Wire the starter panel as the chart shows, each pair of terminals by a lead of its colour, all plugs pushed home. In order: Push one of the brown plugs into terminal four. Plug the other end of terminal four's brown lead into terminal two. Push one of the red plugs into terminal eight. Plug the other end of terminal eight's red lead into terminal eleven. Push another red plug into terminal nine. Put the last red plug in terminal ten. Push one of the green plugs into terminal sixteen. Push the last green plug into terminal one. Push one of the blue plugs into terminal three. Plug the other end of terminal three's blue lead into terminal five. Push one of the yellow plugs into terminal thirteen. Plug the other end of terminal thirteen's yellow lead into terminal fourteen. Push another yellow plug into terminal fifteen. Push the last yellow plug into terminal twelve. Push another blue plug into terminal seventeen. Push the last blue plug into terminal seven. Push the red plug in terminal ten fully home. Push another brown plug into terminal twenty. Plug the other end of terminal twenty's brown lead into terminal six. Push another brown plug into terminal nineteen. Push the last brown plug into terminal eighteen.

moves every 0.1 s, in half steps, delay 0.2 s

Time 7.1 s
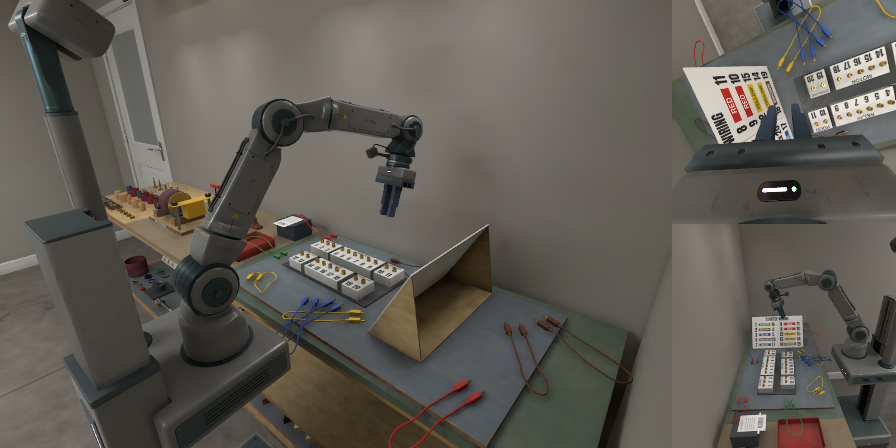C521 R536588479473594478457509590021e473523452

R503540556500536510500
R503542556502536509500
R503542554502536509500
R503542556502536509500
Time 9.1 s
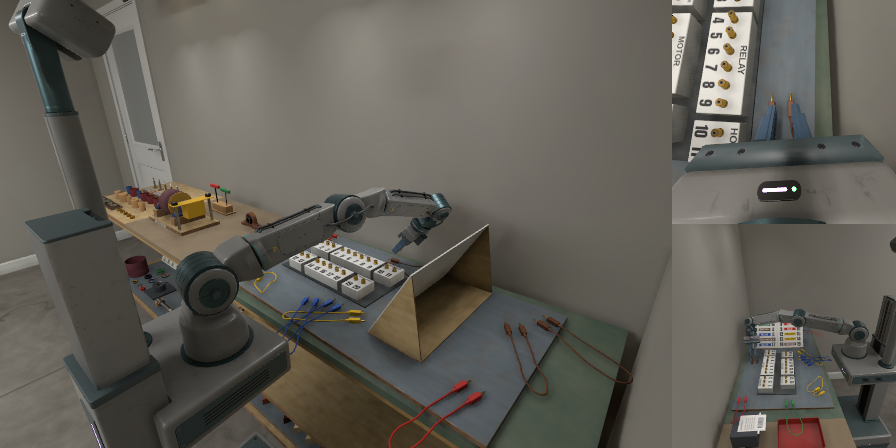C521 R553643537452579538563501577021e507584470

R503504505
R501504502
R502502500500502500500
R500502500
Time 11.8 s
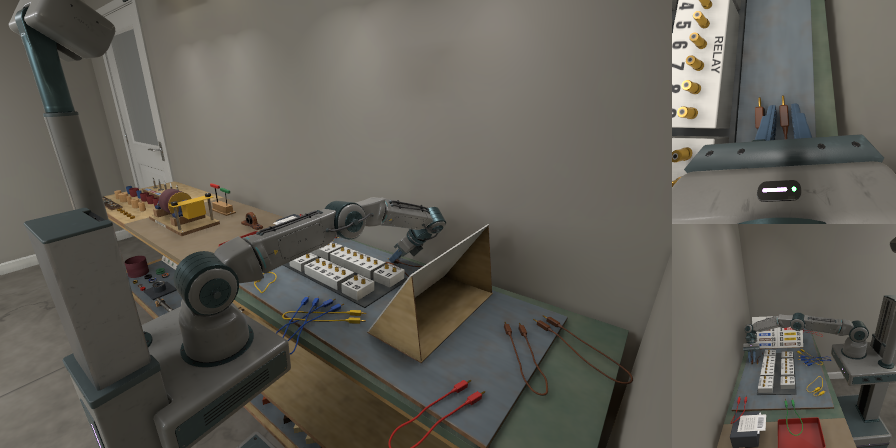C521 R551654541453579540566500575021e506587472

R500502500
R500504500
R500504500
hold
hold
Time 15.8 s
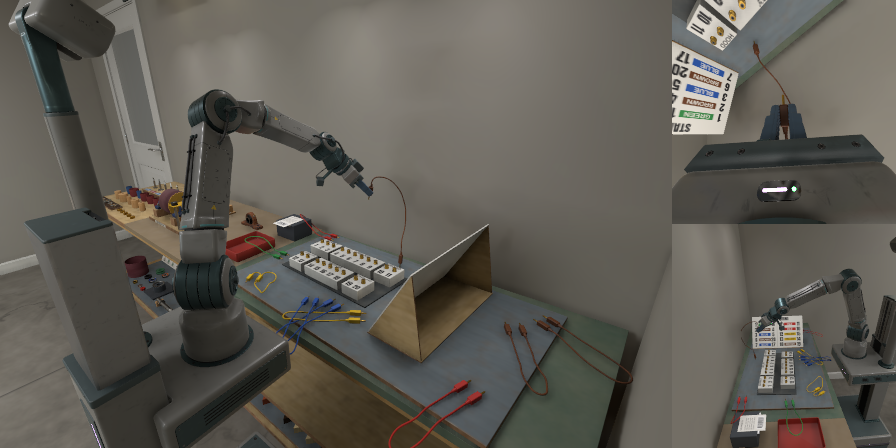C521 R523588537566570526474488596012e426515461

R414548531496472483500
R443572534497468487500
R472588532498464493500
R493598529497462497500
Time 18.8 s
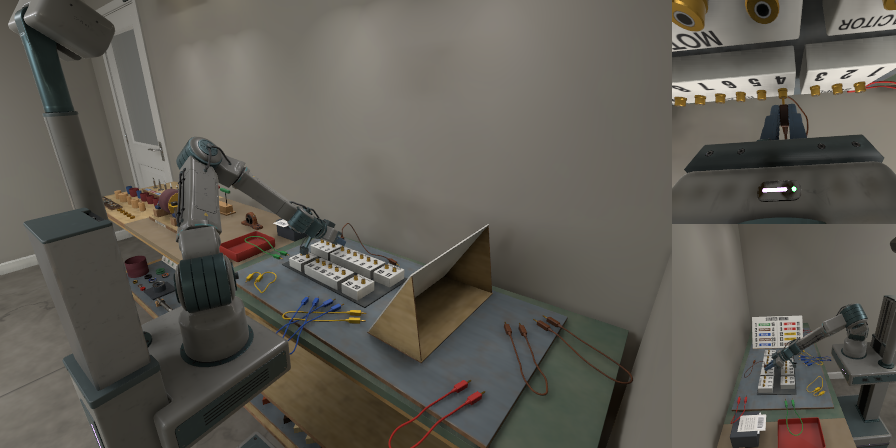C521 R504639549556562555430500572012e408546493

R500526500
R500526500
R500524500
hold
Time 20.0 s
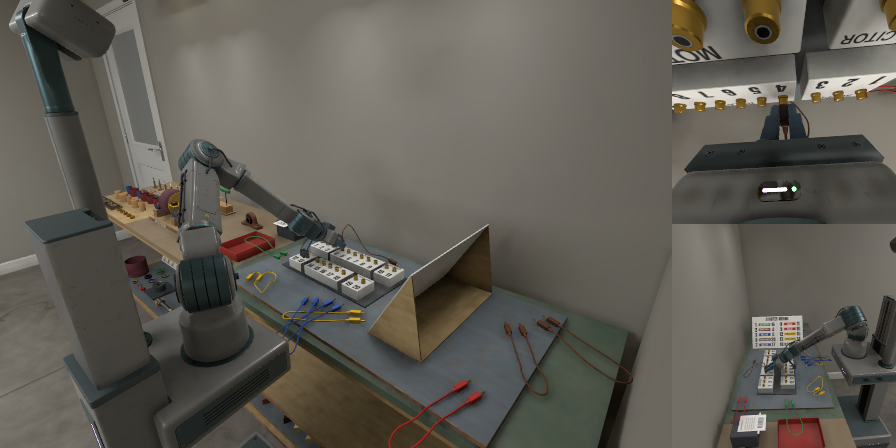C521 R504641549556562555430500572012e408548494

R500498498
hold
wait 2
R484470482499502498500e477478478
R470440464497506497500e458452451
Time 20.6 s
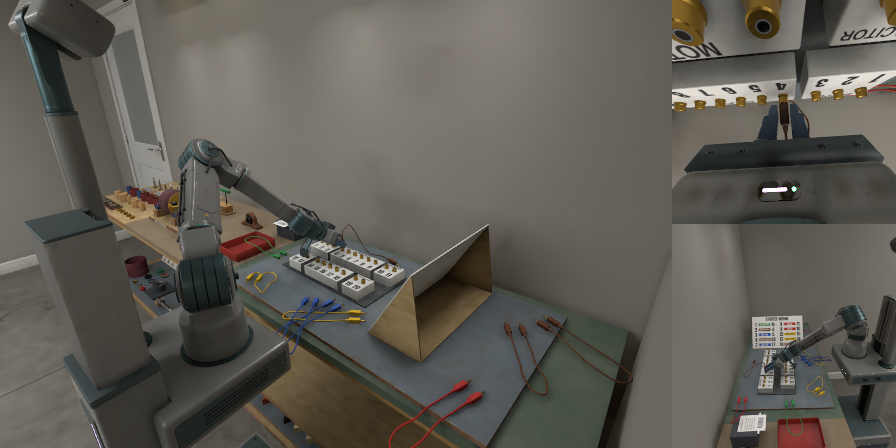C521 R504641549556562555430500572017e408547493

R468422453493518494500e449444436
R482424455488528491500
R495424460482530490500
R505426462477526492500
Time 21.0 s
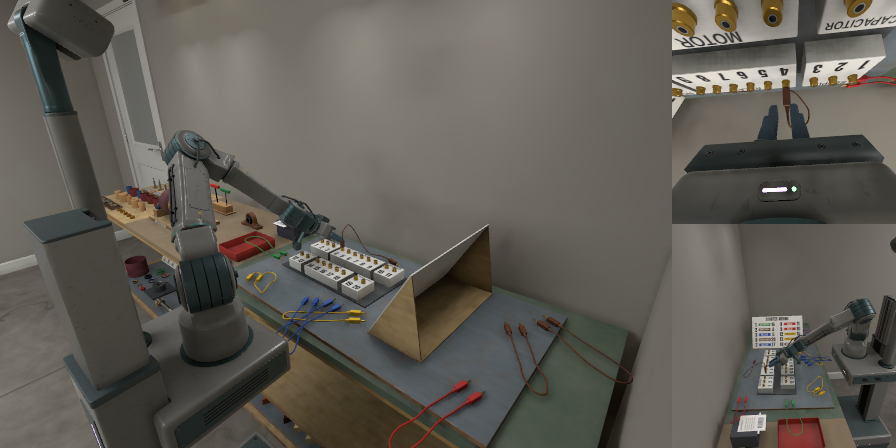C521 R499628542563562547437505577017e399537482

R528446476471512499500
R547472493468496507503
R559488504467486509500
R557496510469480511500
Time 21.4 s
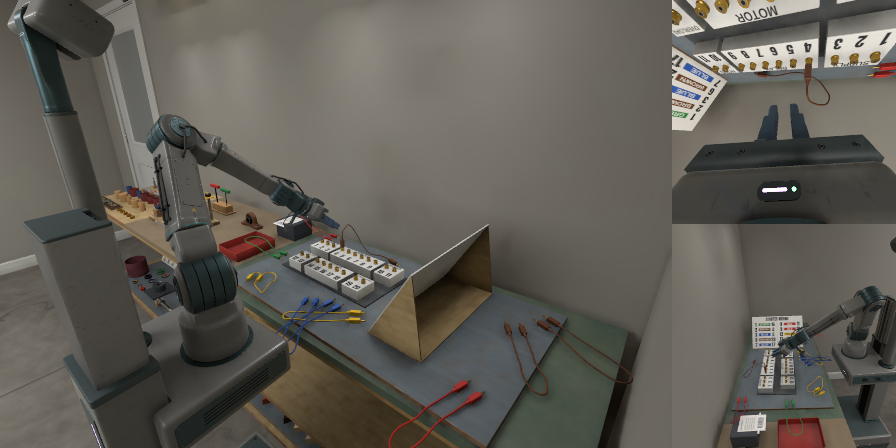C521 R502615535570566527447522582017e409525472

R554504513471476511500
R556508515473474510504
R556510515473474508500
R556512515472472506500
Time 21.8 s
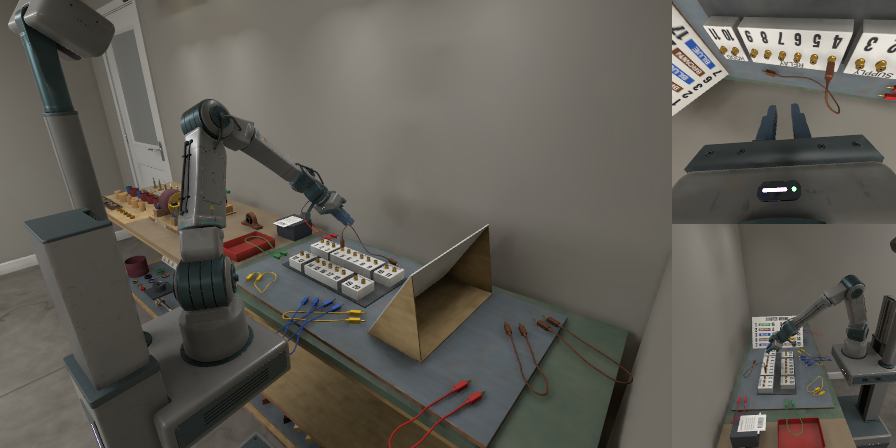C521 R514615538561577520434535567024e433521470

R556512514472472506500
R556512514472472504503
R554512513472472504500
R550514514472472504500
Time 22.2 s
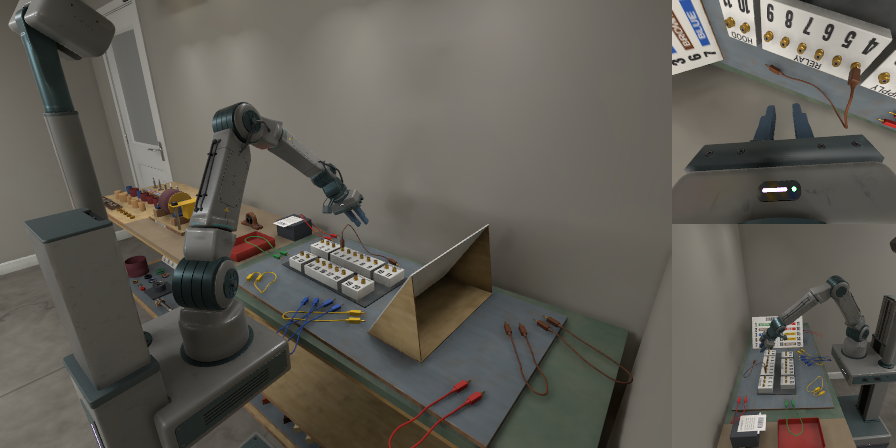C521 R526617541554583515421543544027e448525473

R547516511474472504500
R541518510474472504500
R535520508474472504500
R531522507474472506500
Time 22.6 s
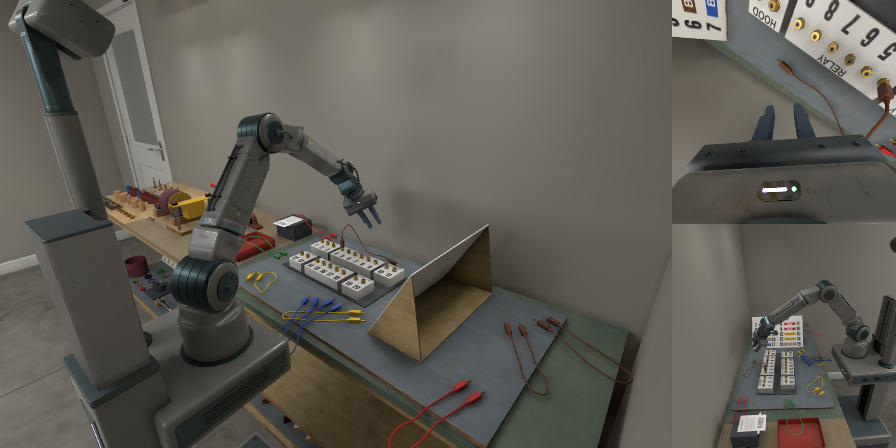C521 R537620543549587509414547518027e460532476

R527522507472474506500
R523524506471474508500
R518526504471474508500
R518528500471476508500
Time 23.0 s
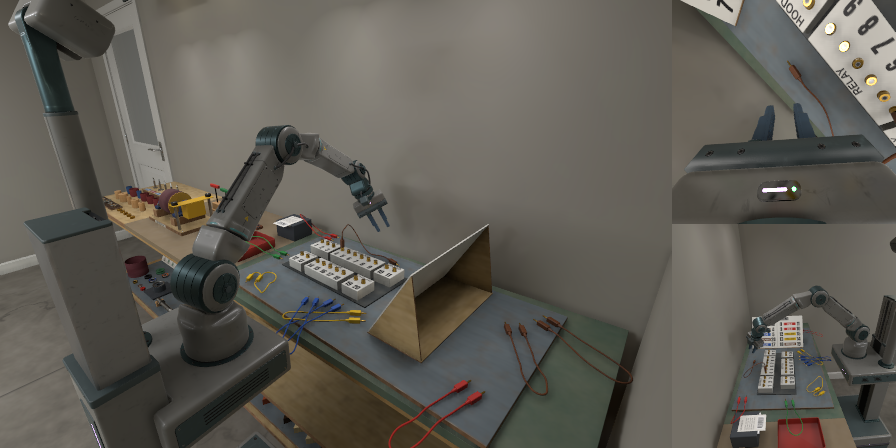C521 R543625545545590500411544491027e469540480

R515528499471476509500
R513530499469478509500
R509532498467480509500
R502534499467482509500
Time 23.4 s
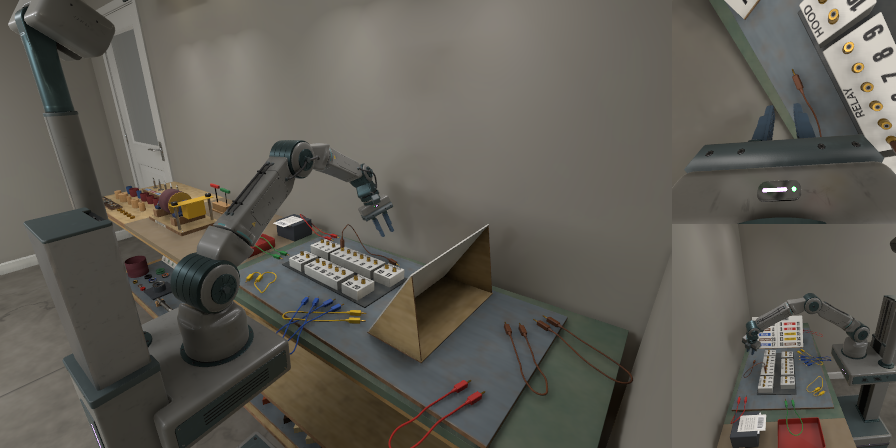C521 R547631545539591488412534466027e475551484

R501534496467482509500
R499534494466484506500
R498534493466488504500
R498530493468490503500
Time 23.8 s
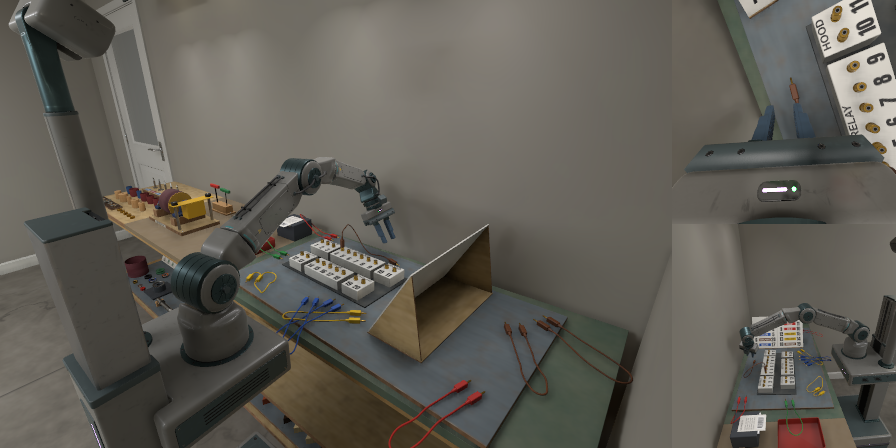C521 R547638544536589471416518448027e478566491

R497524495475492502500
R495518497481496502500
R497512497487498501500
R499508498492498500500
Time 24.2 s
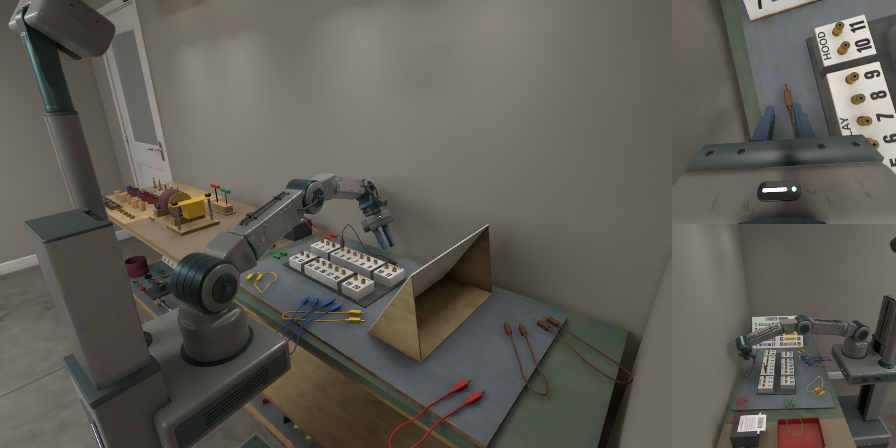C521 R547644543537582456420504440027e478581496

hold
R500502498498500500500
R500500498498500500500
hold
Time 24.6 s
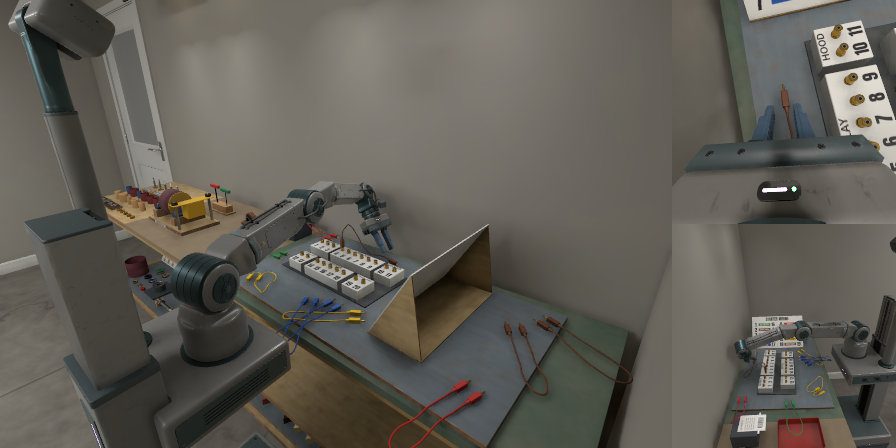C521 R546646543537580452421500439027e478585497

hold
R500500500
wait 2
R510518484500494500500
R520536468500488500500
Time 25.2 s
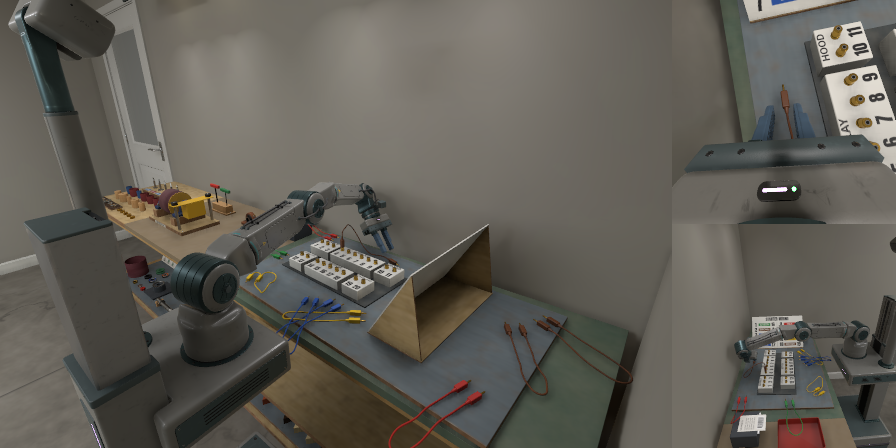C521 R546646542537579451421500439027e478585497

R522538466500490500500
R518532478500494500500
R509524488
R503514495
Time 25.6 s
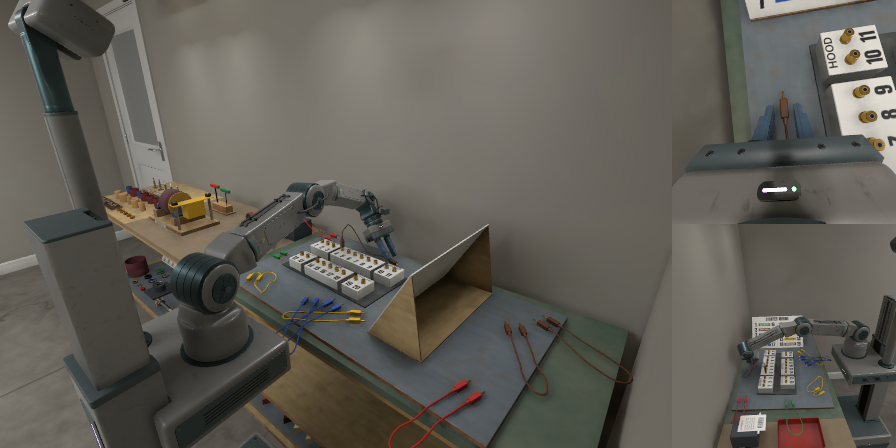C521 R550652537540579454425500434027e479579495

R500506500
hold
hold
R500504502
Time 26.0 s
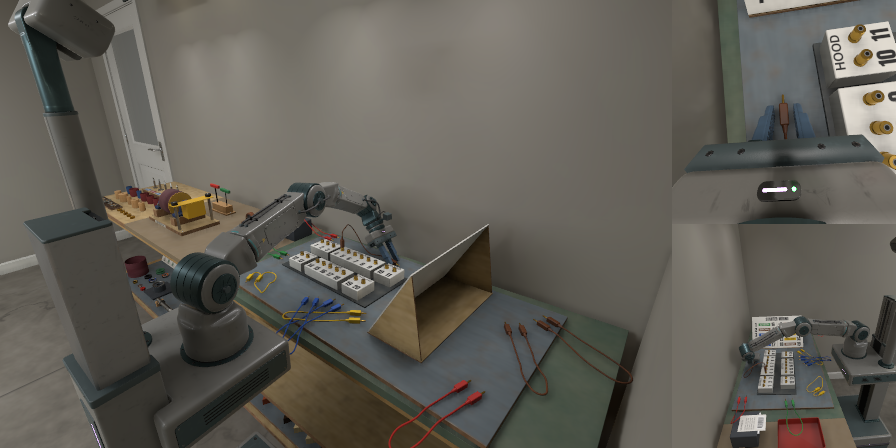C521 R551655536541579454425500434027e479579495

R500506502
R500508500
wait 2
R500508500500500502473
hold
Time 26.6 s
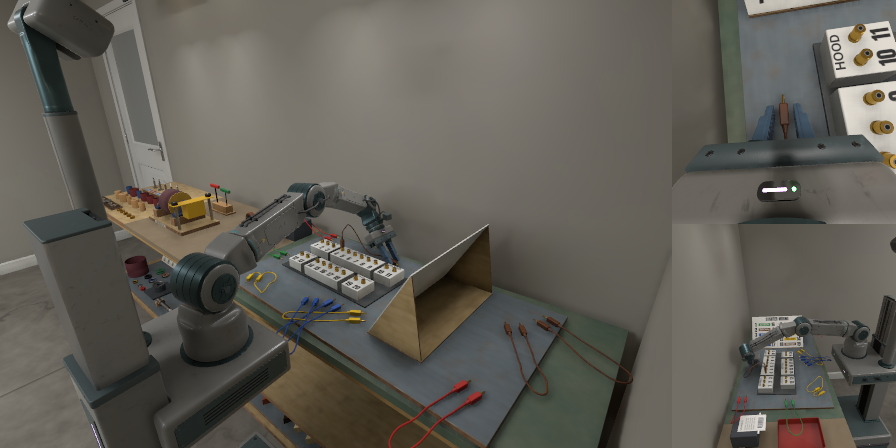C521 R551655536541579454425501434027e479579495

R498508500
hold
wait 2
R494472499501502504500
R488438499502508507500
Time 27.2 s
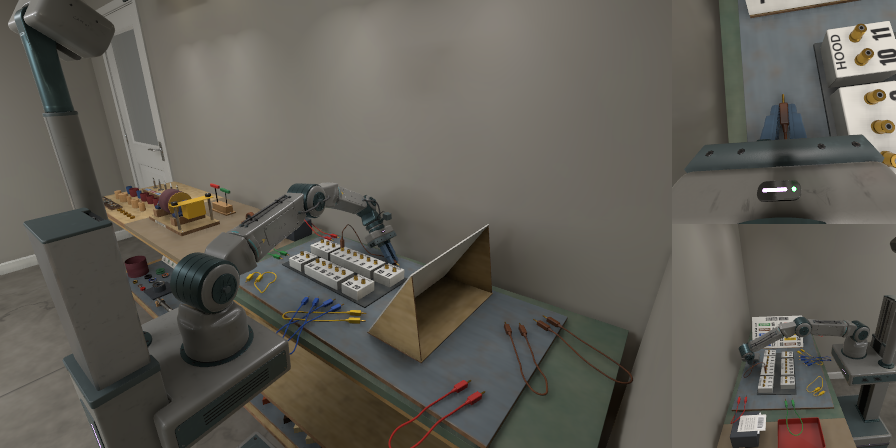C521 R551655536541578454425501434012e479580495

R478414499508518508500
R463420499512528511500
R456424502511532513500
R454426503513534515500
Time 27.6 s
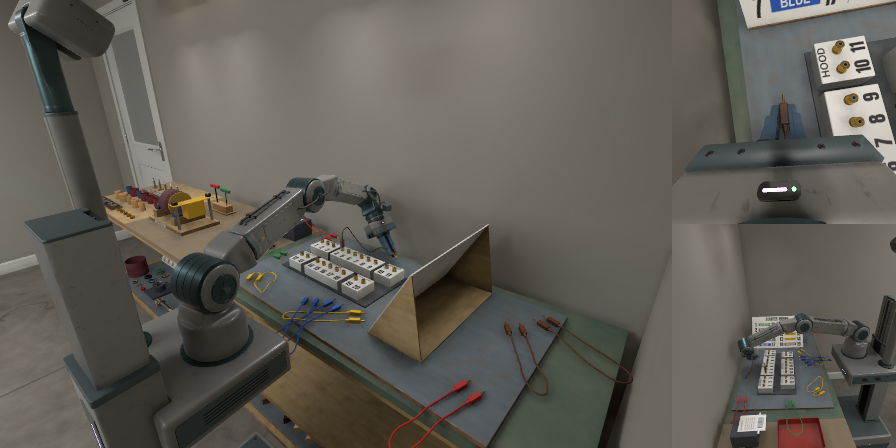C521 R547642536533582454420499441012e479571493

R456428504515536516500
R456428504515536514500
R454428503516534512500
R454426503516534512500
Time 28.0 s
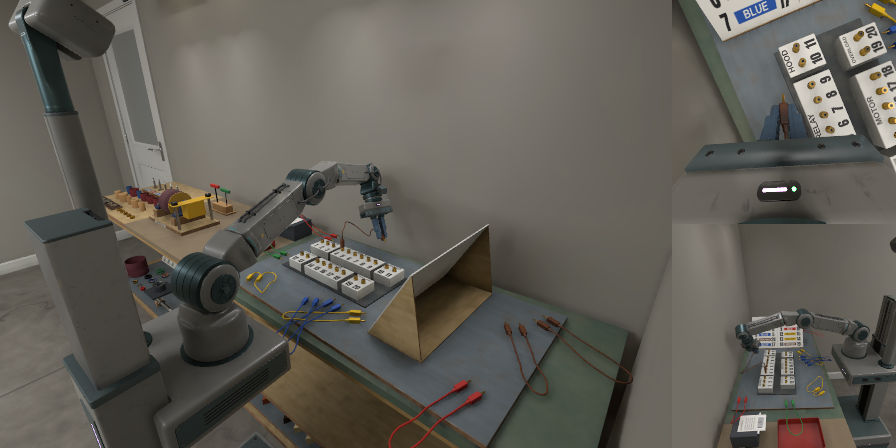C521 R538627537513589457408495462012e480566490

R455424506518534512500
R455426506518534510500
R455426506519534509500
R455424506521534507500
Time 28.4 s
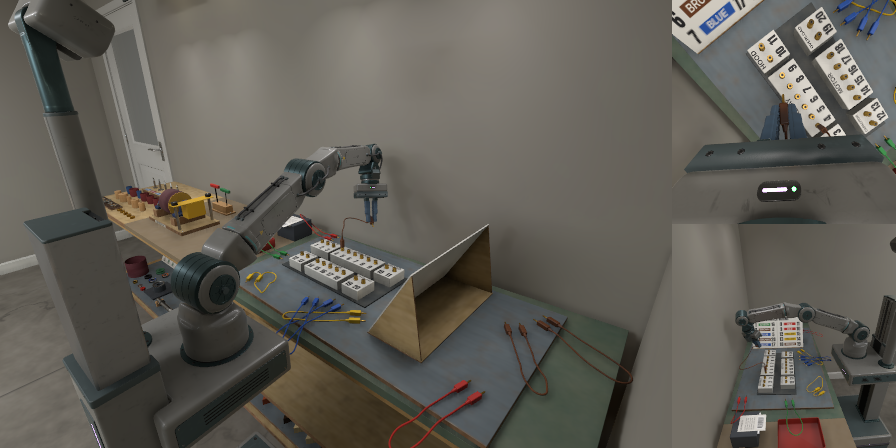C521 R528611538495594467402490485012e480556485

R457426508521534507500
R453428509521534505500
R446440512524532504500
R437456516524530502500
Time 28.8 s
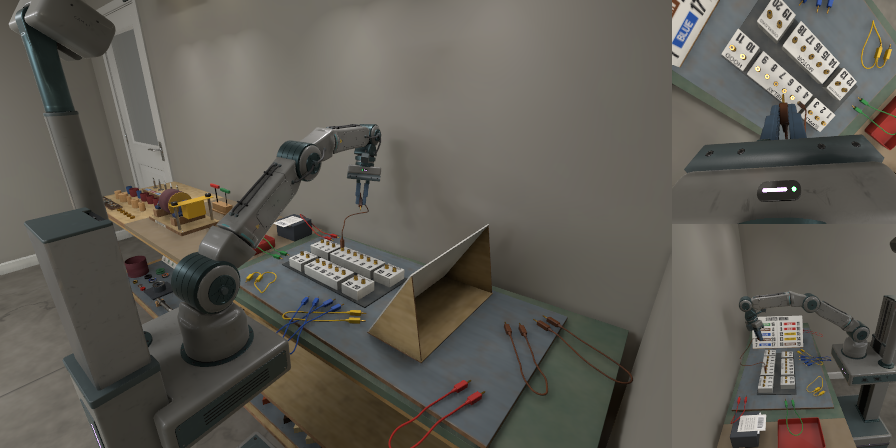C521 R519595540484597484401485508012e476542476

R423486521527526498500
R410516526528522494500
R405540527527516492500
R407552527525512492500
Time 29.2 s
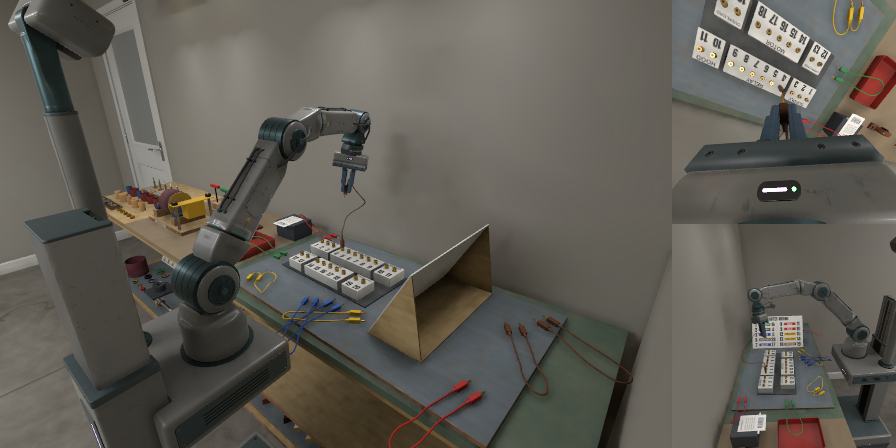C521 R504588544483598506405482526012e465525464

R409560528523512491500
R410560526523512489500
R423560529526512486500
R446560534529512482500
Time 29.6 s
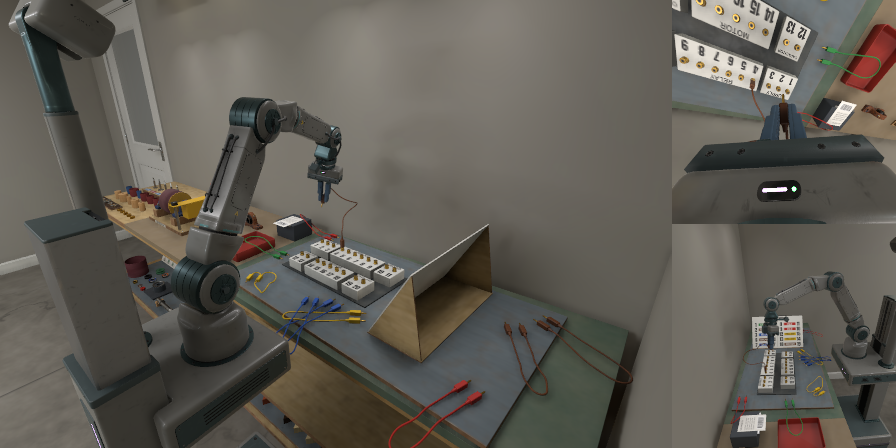C521 R484599549491597524407483532012e453517457

R487556536528512478500
R524550537527512474500
R553544535525514471500
R566542532525514473500
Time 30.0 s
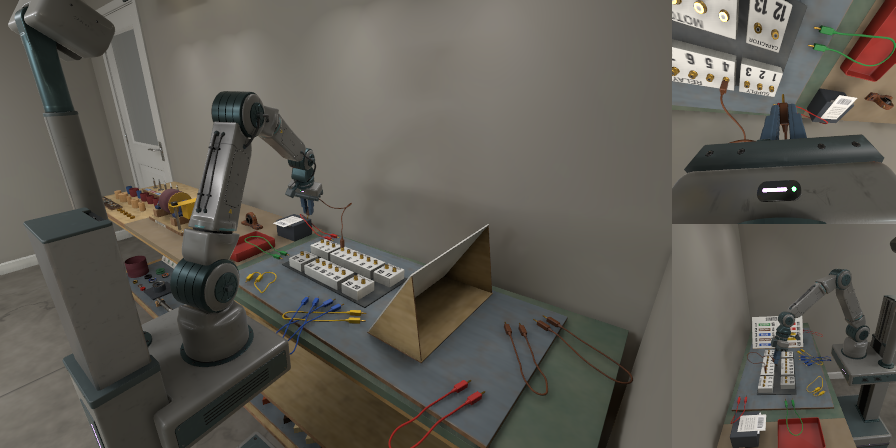C521 R476612556507590543408489538012e447516459

R561556527522512477500
R551568520517508481500
R530566511509504488500
R512552503
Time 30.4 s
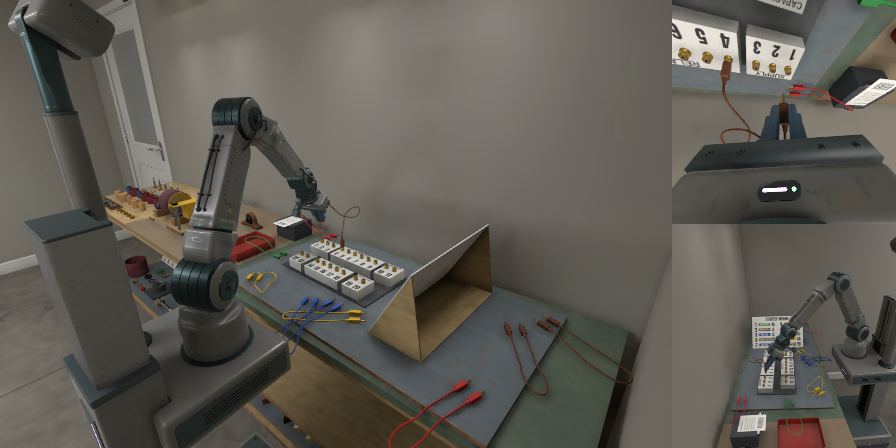C521 R488623563526579556411498545012e445521469

R502534499
R500522498
R502514500
R502510500
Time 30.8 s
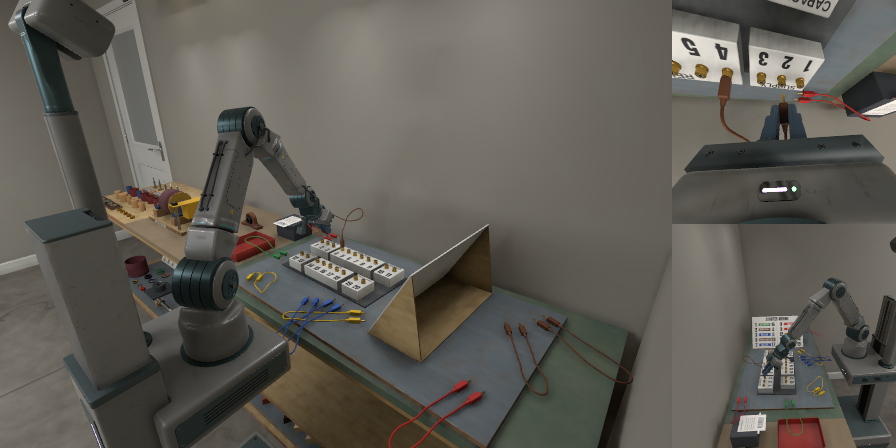C521 R490633564530576557411500546012e445525475

R500506500
hold
R500502500
hold
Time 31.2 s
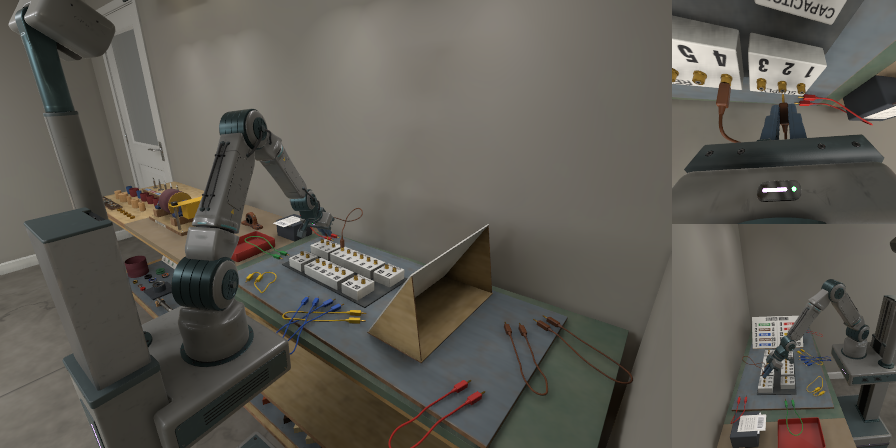C521 R490635564530576557411500546012e445526475

hold
hold
R502500500
R504504501
R502508500
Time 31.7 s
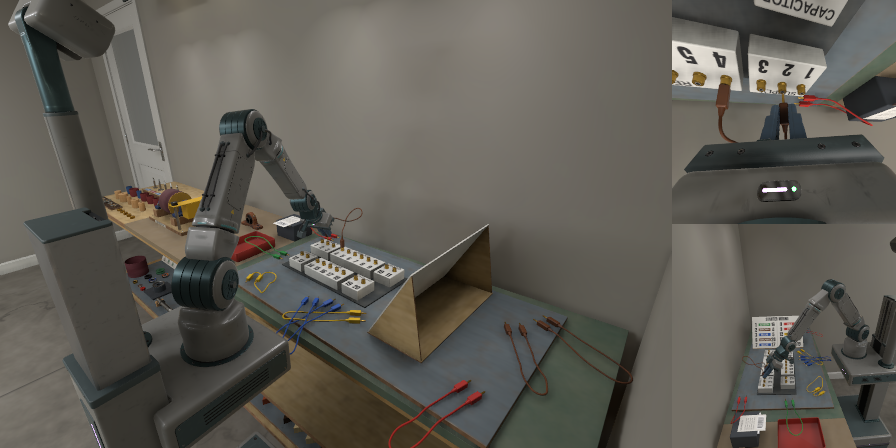C521 R490635564530576557411500546012e445526476

R500510500
R500512500
R500512500
R500512500
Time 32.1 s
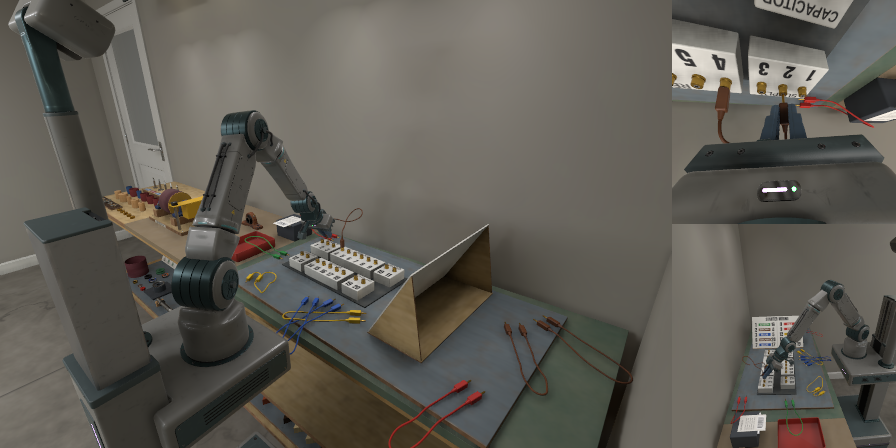C521 R491637564530576558411500546012e446527477

hold
hold
hold
R500512500
R500522500
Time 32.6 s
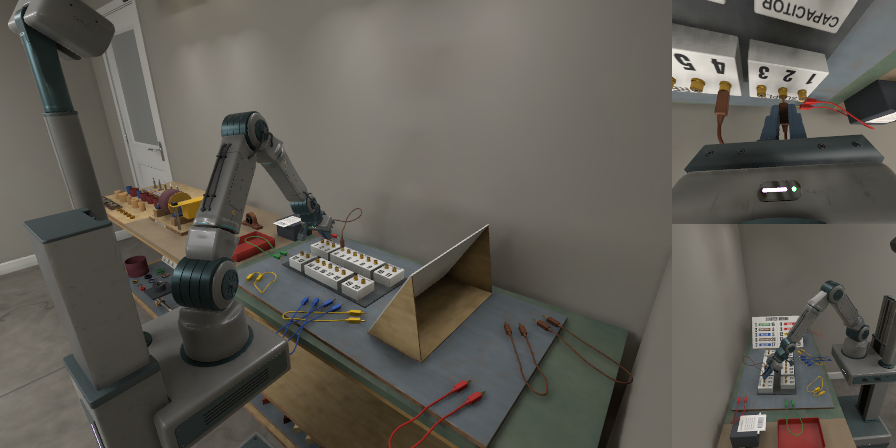C521 R490638564530576557411500546012e446528477

R500530500
R500530500
R500534500
R500534500
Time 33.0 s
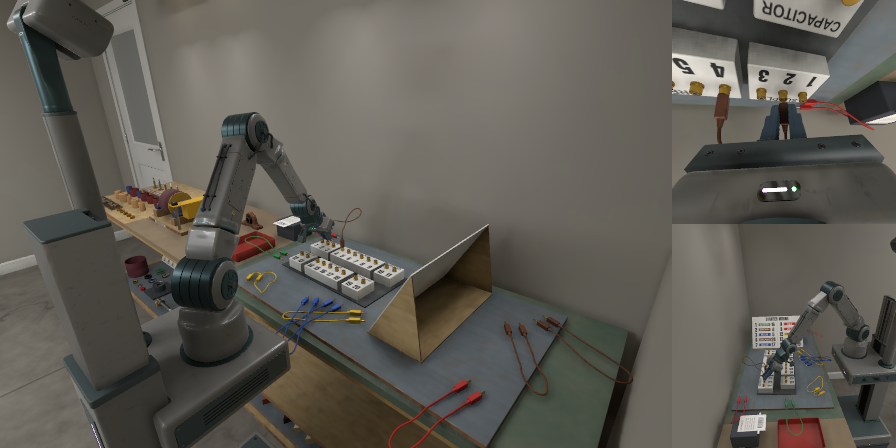C521 R490639564530575559411500546012e446529478

hold
R500524500
R500512500
R500500500
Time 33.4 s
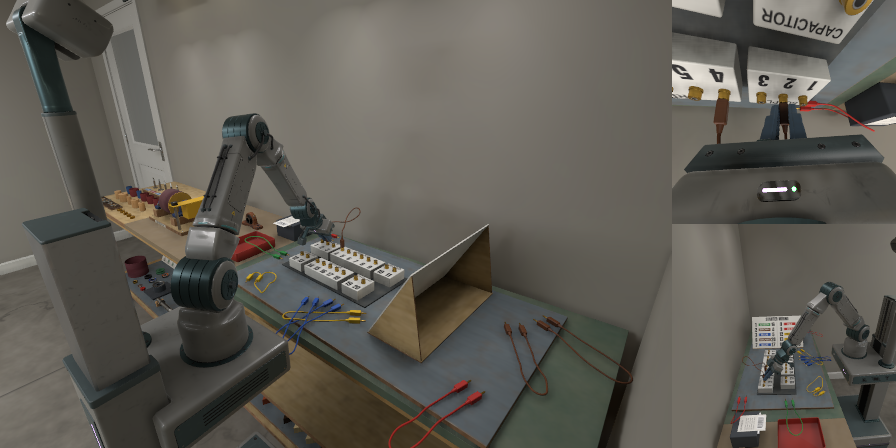C521 R490640564531574559411500546012e446529479

R500496500
hold
hold
R502496500498500501510
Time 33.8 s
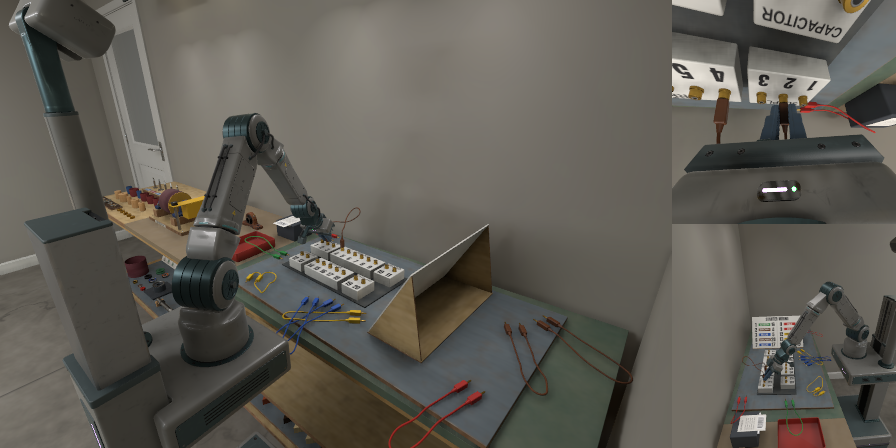C521 R490640564530576558411500546012e446529478

R502496500498500501505
hold
R498500500500500500500
hold
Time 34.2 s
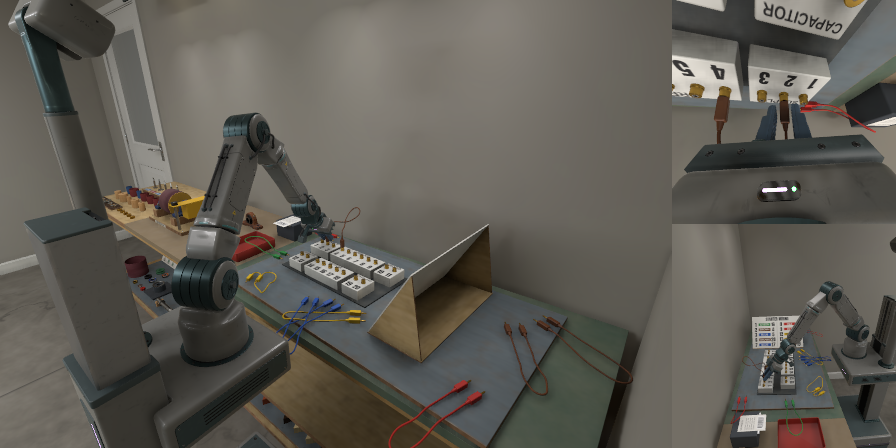C521 R491640564530577557411500546017e446529478

hold
hold
R495470476498504501500
R495444452497510503500
R506442432492520506500
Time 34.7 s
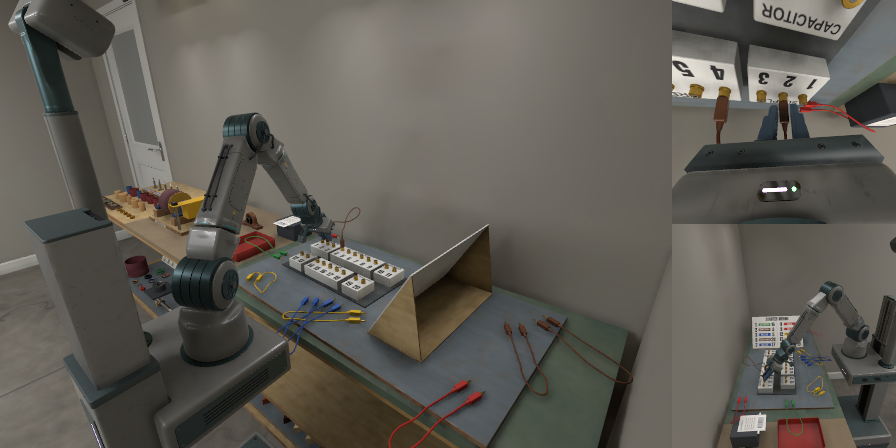C521 R490640563530577557411500546017e445527476

R526462424487530509500
R535472424487534511500
R536474420488536514500
R536476420488536514500
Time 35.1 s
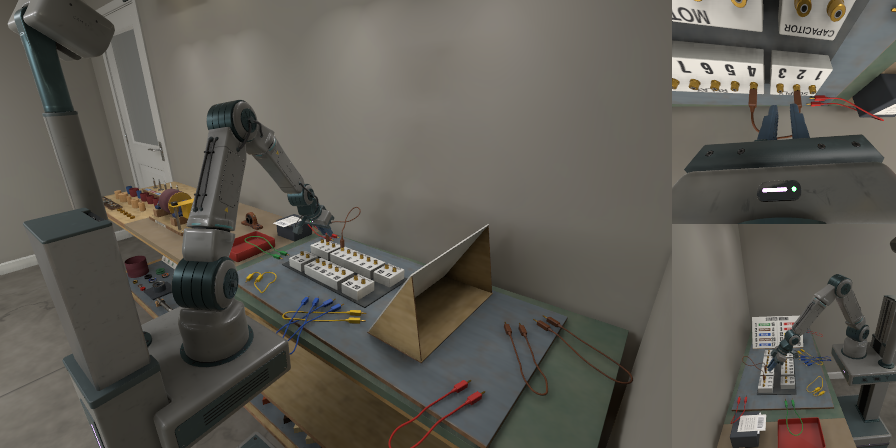C521 R493629549534582547420499560017e438519467

R533478422488536514500
R531476423490536516500
R533474422492536517500
R535474424492536517500
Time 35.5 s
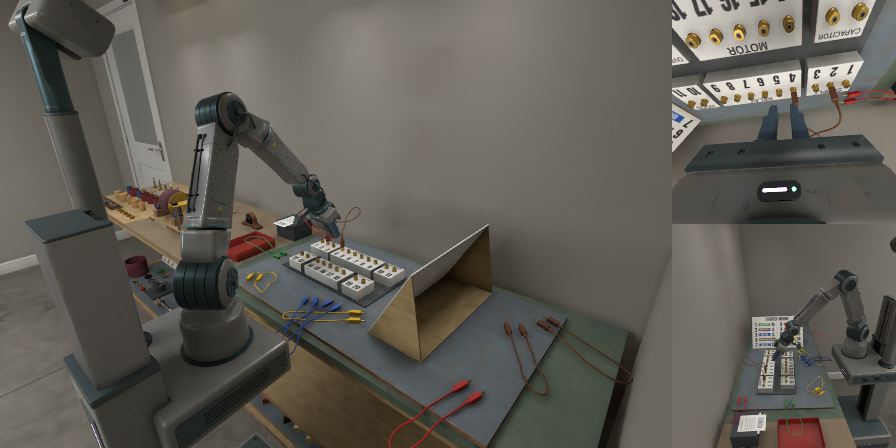C521 R500624532535588531439497579017e436515461

R530476425492536517503
R530474425494536517500
R530474425496536516500
R530474427498536516500
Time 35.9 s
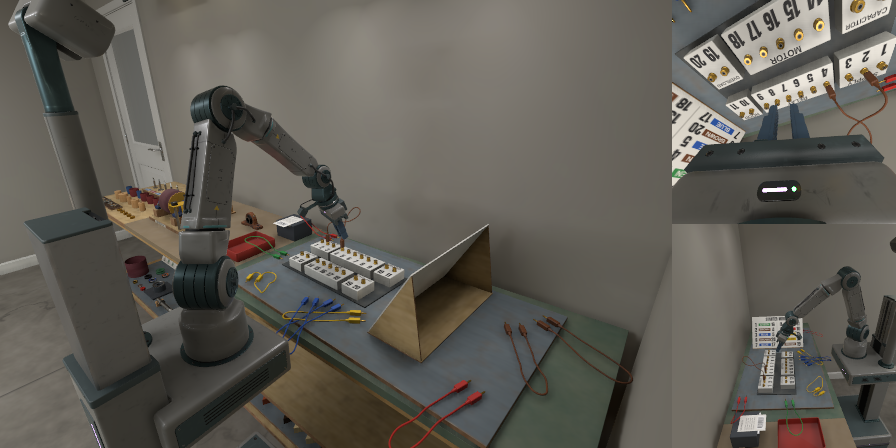C521 R507618516530594517462495592020e438512454

R530476427498536518500
R529476429500534518500
R529474429502534517500
R529474429502536517500
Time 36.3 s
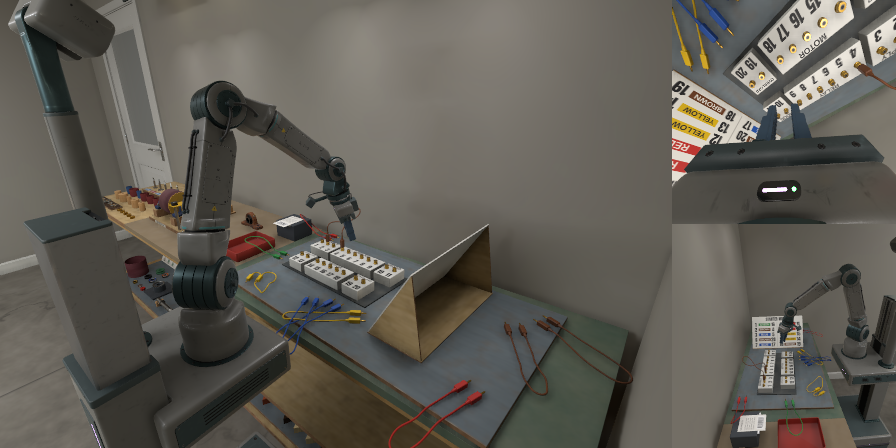C521 R514612501522597509488493599020e441510449

R529474429502536517500
R529474431504536517500
R529474431506536516500
R528474433506536516500
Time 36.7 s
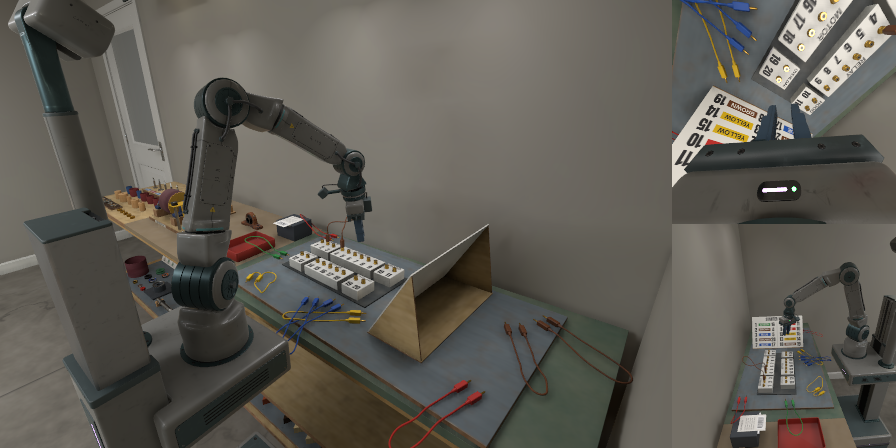C521 R520607486511599507515492599020e444509444

R530474433507536514500
R530474433509534514500
R529474431509534514500
R529474431509536513500
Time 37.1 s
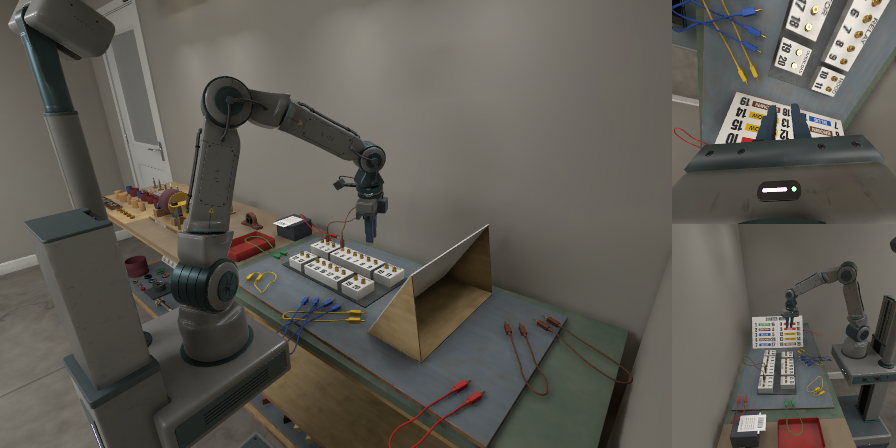C521 R527601471502599510542490590020e448509441

R529476431509536513500
R527476430509536513500e523508499
R527480428507538512500
R526480428507538512500
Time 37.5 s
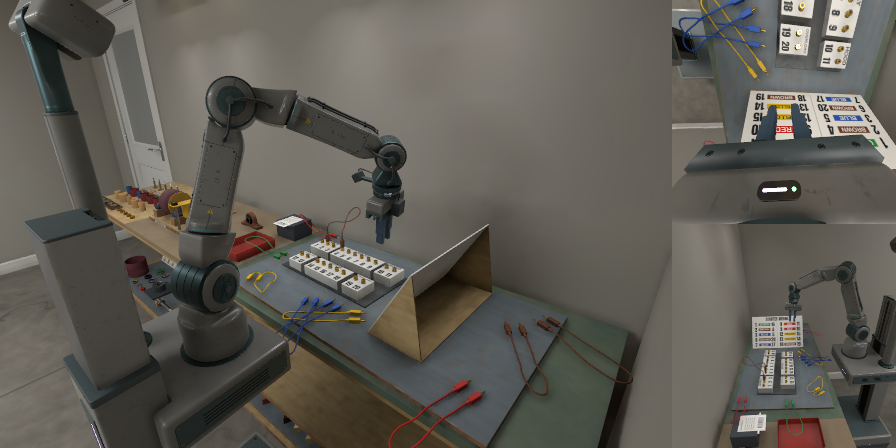C521 R533596456496598518564489576020e453510439

R526480424508538510500
R525484420506536510500
R523486419505536512500
R522490419505538512500
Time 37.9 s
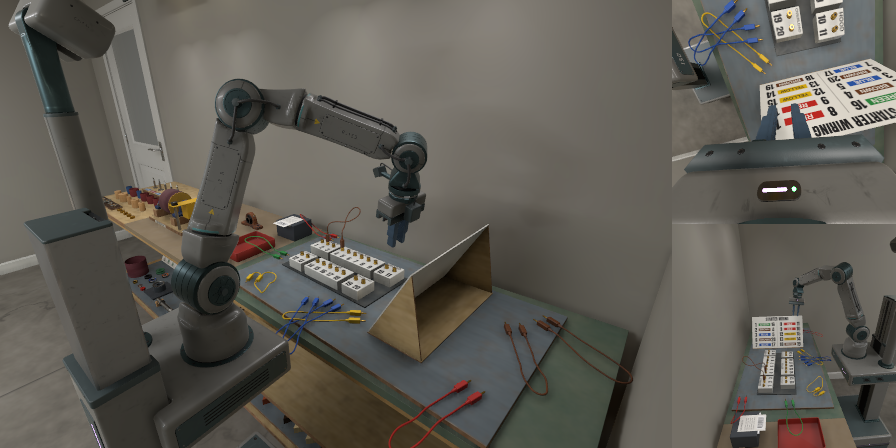C521 R539592440494597525584491554020e459512438

R522494419504538511500
R520502425504538509500
R520510433506538508500
R521520439509538506500
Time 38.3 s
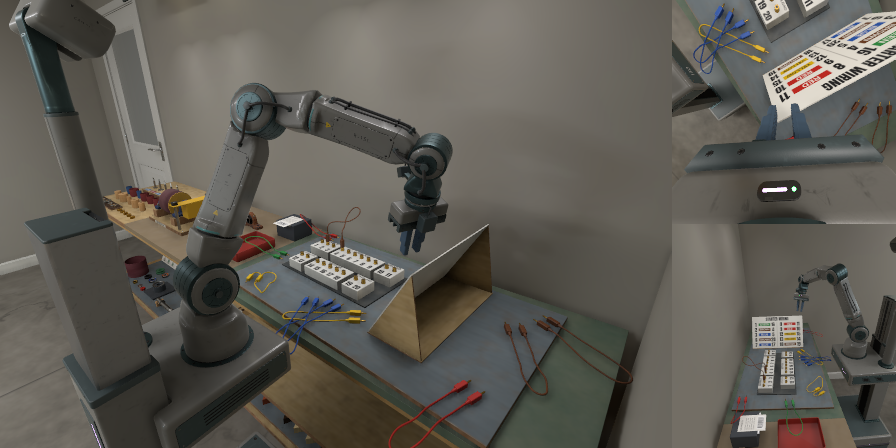C521 R543590423493595530596497529020e468515436

R522528444509538504500
R522538450509538504500
R523544456510538502500
R521550462508538500500
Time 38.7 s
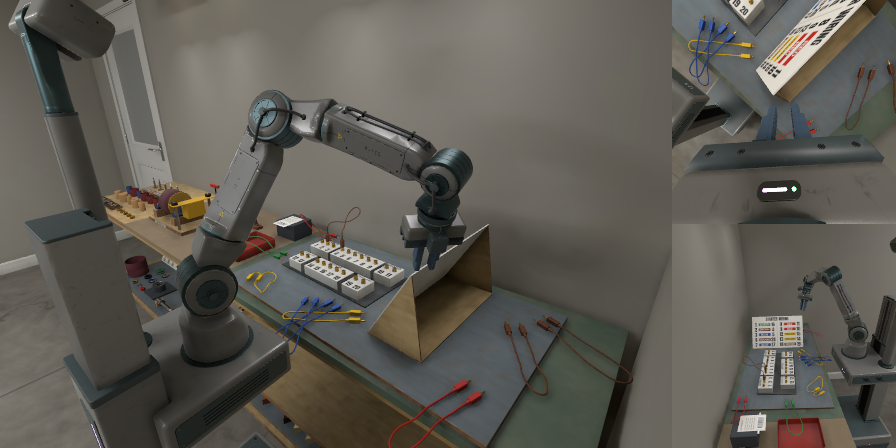C521 R548595410499593538600501501020e477519433

R522554466509538498500e534522494
R522560470509538496500e534522496
R523566471507538496500
R521566472507538496500
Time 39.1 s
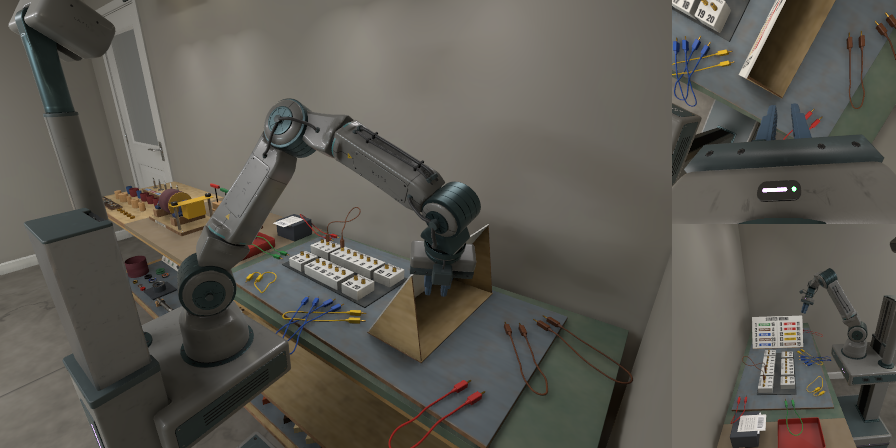C521 R553606402510590543596502473020e485524431

R523566475508538494500
R523568473508538494500
R523568473508538494500
R523566473506538491500
